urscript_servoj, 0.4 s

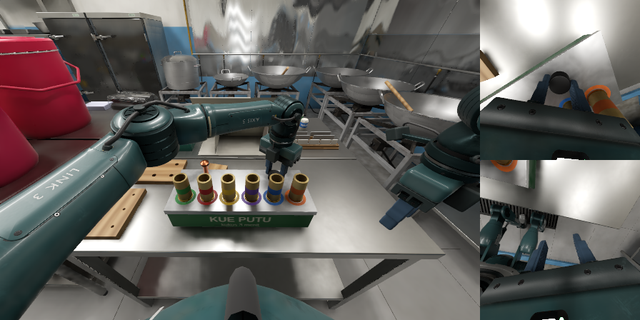R joints 106 80 -83 134 -72 104 -150, 296 -301 195, -1 0 -100, 44 -90 0, 50. L joints 96 -10 -97 56 -81 87 -159, 496 -107 115, 1 0 -100, -69 -72 -1, 39. Torso joints 308. Base. Head 1 38. Camera 116 1 468, 79 1 -62, 1 -100 0
servoj([1.8477, 1.3931, -1.4549, 2.3379, -1.2575, 1.8192, -2.6097]) # right
rq_move(138) # right
servoj([1.6840, -0.1731, -1.6871, 0.9715, -1.4086, 1.5209, -2.7707]) # left
rq_move(165) # left
set_torso([0.308])
set_base([0.000, 0.000, 0.0000])
set_head([0.0128, 0.6644])

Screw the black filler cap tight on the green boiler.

servoj([1.6847, -0.1694, -1.6861, 0.9759, -1.4088, 1.5218, -2.7872]) # left
rq_move(138) # left
